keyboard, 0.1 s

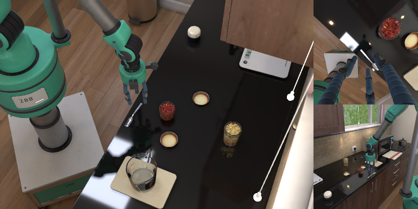R -125 1350 974, 3 100 -2, 90 -3 -43, 57. Camera 1430, -3 82 57, 100 3 0

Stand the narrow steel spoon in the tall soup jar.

> f5 w1
